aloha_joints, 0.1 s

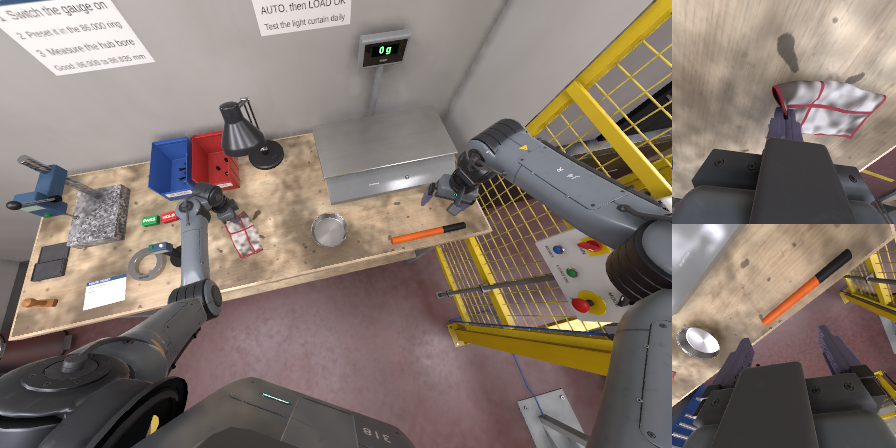R joints 96 21 -121 66 -66 16 137, 604 -216 268, 0 0 -100, 0 -100 0, 94. L joints 13 14 34 66 -39 -84 -44, 438 509 54, 0 -1 -100, -72 -69 1, 4. Torso joints 695. Base. Camera 214 15 902, 35 10 -93, 27 -96 0
[0.229, 0.242, 0.598, 1.156, -0.679, -1.463, -0.769, 0.04, 1.671, 0.374, -2.104, 1.149, -1.148, 0.282, 2.383, 1.00, 0.695, 0.000, 0.000, 0.000]

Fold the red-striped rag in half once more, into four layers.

[0.214, 0.224, 0.613, 1.201, -0.691, -1.481, -0.763, 0.06, 1.670, 0.375, -2.104, 1.151, -1.148, 0.282, 2.383, 1.00, 0.695, 0.000, 0.000, 0.000]
